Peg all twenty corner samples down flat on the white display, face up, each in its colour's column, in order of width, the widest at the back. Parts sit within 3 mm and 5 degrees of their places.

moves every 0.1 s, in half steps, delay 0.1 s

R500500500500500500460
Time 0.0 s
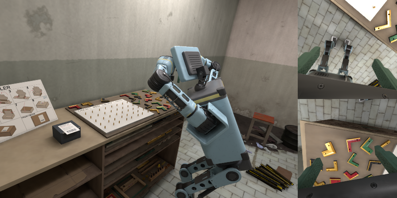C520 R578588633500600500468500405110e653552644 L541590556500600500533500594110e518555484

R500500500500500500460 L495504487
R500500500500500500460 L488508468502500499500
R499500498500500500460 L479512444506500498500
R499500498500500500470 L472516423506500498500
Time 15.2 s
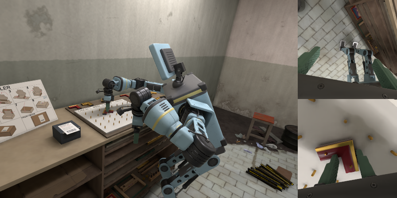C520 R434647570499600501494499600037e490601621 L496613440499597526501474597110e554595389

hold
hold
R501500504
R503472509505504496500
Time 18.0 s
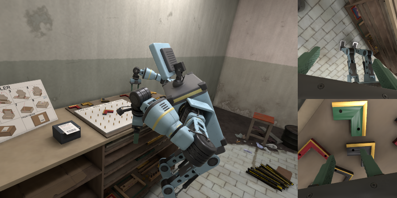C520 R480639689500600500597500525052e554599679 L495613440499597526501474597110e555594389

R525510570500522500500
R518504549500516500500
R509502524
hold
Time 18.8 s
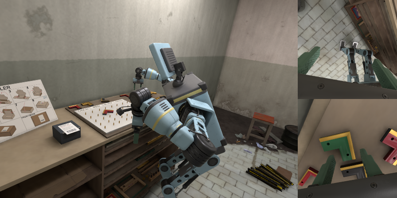C520 R485641703500600500600500509052e558599680 L495613440499597526501474597110e555594389

R498530484
R500542487
R499548492
R501542497
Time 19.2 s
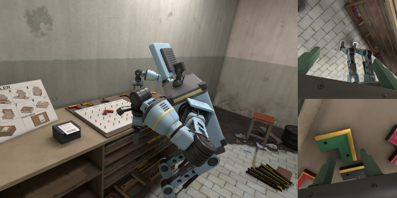C520 R485648700500600501600500509052e559600680 L495613440499597526501474597110e555594389

R500528500
R500514500
hold
hold
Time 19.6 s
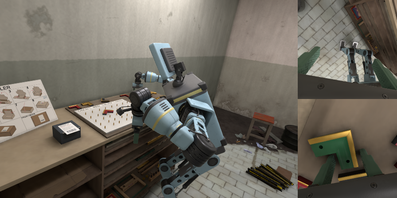C520 R485654700500600500600500509052e560600680 L495613440499597526501474597110e555594389

R500500500500500500460
R500500500500500500460
R500500500500500500460
R500500500500500500461
R500496500
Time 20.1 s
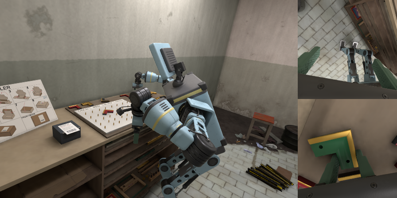C520 R485654700500600500600500509036e560600680 L495613440499597526501474597110e555594389

R500476500
R499452496
R494428483500490500500
R490418467500480500500
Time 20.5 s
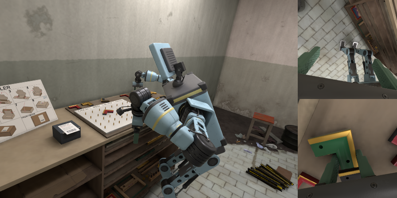C520 R485649699500600500600500509036e559600680 L495613440499597526501474597110e555594389

R487432454500472500500
R486456443500466500500
R484478438500462500500
R484492438500462500500
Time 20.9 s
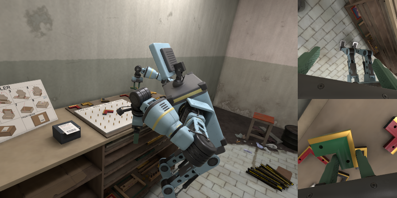C520 R483635692500600501597500525036e556599680 L495613440499597526501474597110e555594389

R484498438499464498500
R484500440499464498500e482496496 Le501500502
R483502440498464501500e484496497
R482500438498462501500e482498498
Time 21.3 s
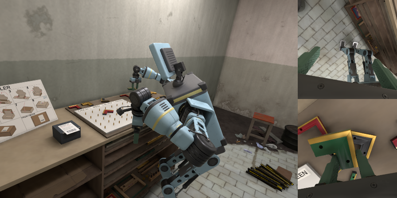C520 R479634677501600501584499554036e553599679 L495613440499597526501474597110e555594389

R484500438500462500500
R484498438500462500500
R482500438500464500500
R483502440500464500500
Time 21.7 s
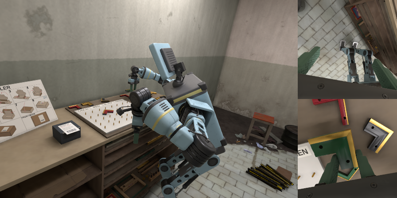C520 R475633663500600500566500576036e548599678 L495613440499597526501474597110e555595389

R484500440498464501500
R484500438498462501500
R484502438500462500500
R484506438500462500500e465494487
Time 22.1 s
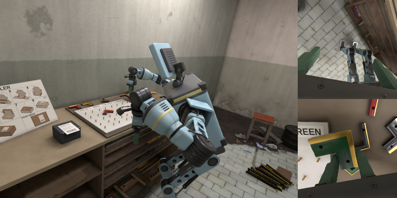C520 R471634650500600500542500591036e541599676 L495613440499597526501474597110e555595389

R483514440500464500500
R483518440500464500500
R484520440500464500500
R485516446500468500500
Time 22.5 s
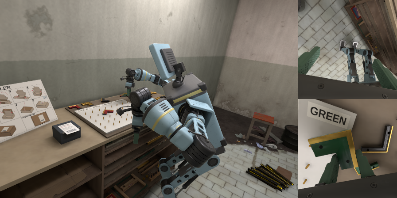C520 R468636637500600500515500599036e533599672 L495613440499597526501474597110e554595389

R489510457498474501500
R492504471498482501500
R497502486
R499500496500498500500
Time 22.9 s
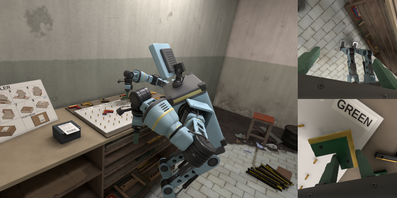C520 R465639627500600500495500600036e528600669 L495613440499597526501474597110e554595389

hold
hold
R503510501
R503520503
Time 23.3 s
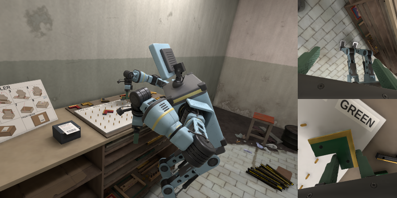C520 R465639627500600500494500600036e527600669 L495613440499597526501474597110e554595389

R503522503
R500518500
R500516500
R500514500502498499500
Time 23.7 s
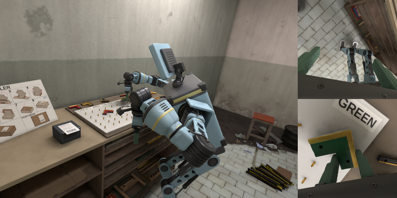C520 R465643627500600500495500600036e528601670 L495613440499597526501474597110e554595389

R500514500
R500516500500500500500
R500518500
R500518500
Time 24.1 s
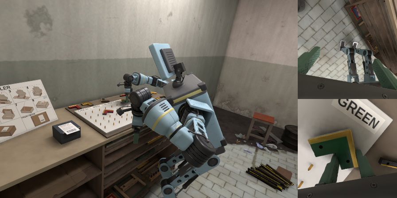C520 R465646627500600500494500600036e528602670 L495613440499597526501474597110e554595389

R500524500502500499500
R500530500501500497510
R500524500501500497507
hold
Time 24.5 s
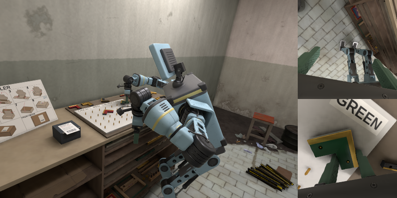C520 R465650627501600501494499600043e528604670 L495613440499597526501474597110e554595389

hold
R500500500
R500472500500500500500
R497446499498500501500
R484456497
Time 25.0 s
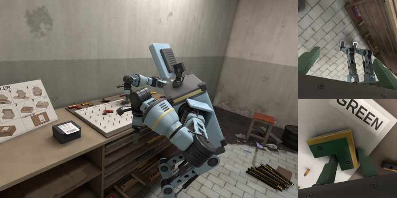C520 R465649627501600501494499600043e528603670 L495613440499597526501474597110e554595389

R473490497
R477516500
R490530502503500501500
R501534502504500501500
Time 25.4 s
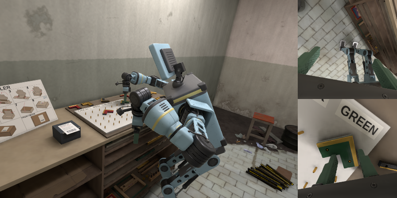C520 R461645627500600500494500600043e525603668 L495613440499597526501474597110e554595389

R503534501504500501500e503502501
R503532501
hold
hold
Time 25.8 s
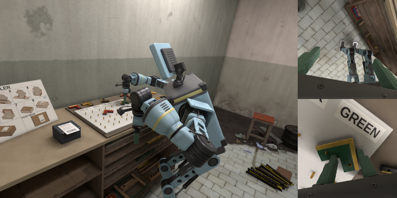C520 R461647627498600501494499600042e525602668 L496613440498597526501474597110e555595389

hold
R503500503
R505472509
R516450532504490499500
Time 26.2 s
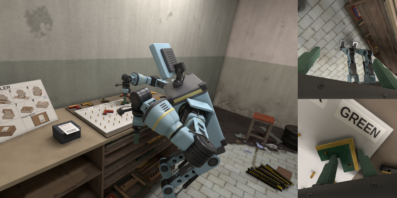C520 R461647627500600501494499600043e525603668 L496613440499597526501474597110e555595389

R531446561502480499500
R540462581500474500500
R544480591500472500500
R543492595500470500500
